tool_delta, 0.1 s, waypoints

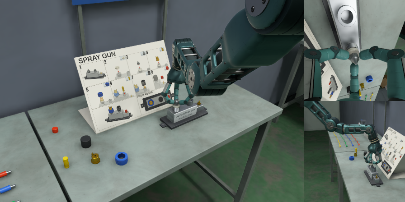R 122 557 863, -1 97 -24, -4 -24 -97, 24, tips 0 -21 137, 17 10 136, -18 10 137. Base. Camera 1498, 2 54 84, 100 -4 0

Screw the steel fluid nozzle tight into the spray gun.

R500500500500500500491t500505500i496497500m504497500 B500500500
